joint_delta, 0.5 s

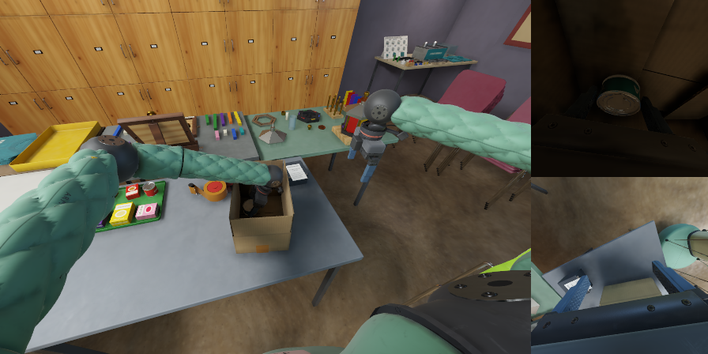R joints 25 85 -24 129 87 -94 -34, 540 -489 313, 0 0 -100, -96 27 0, 110. L joints 83 0 -117 84 76 -87 -17, 705 -144 33, 13 42 -90, -96 27 -1, 76. Torso joints 747. Base. Camera 142 -33 751, 69 -22 -68, -31 -95 0

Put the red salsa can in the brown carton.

R499501499500499502500500 L552518532549537463504500 T501 B500500500
